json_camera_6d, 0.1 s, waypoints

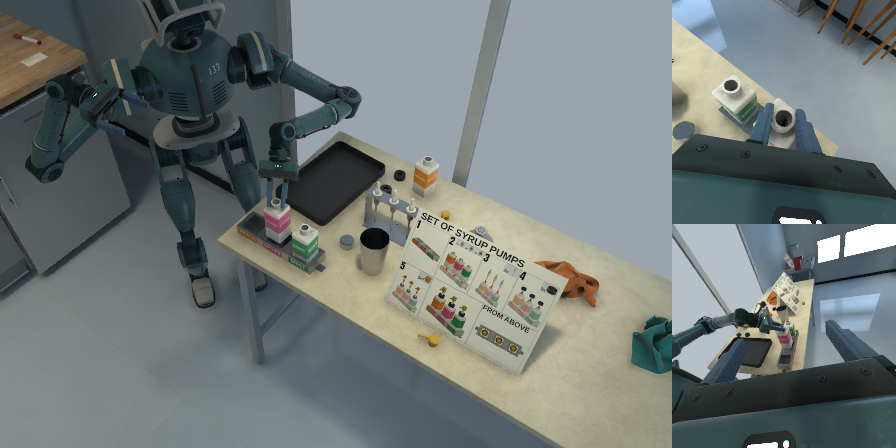R -542 -283 1572, 92 39 -3, -32 72 -62, 110. L -175 -60 1722, -9 100 -3, -99 -9 8, 29. Base. Camera 1420, 1 -67 -74
{"right": {"position": [-0.542, -0.283, 1.572], "rotation": [0.217, -0.580, -0.785, -0.320, 0.717, -0.619], "gripper": 0.110}, "left": {"position": [-0.175, -0.060, 1.722], "rotation": [-0.074, -0.034, -0.997, -0.993, -0.086, 0.077], "gripper": 0.029}, "base": [0.000, 0.000, 0.000]}

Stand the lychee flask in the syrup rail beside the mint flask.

{"right": {"position": [-0.542, -0.284, 1.572], "rotation": [0.217, -0.580, -0.785, -0.320, 0.717, -0.619], "gripper": 0.110}, "left": {"position": [-0.171, -0.048, 1.728], "rotation": [-0.069, -0.032, -0.997, -0.994, -0.080, 0.072], "gripper": 0.023}, "base": [0.000, 0.000, 0.000]}
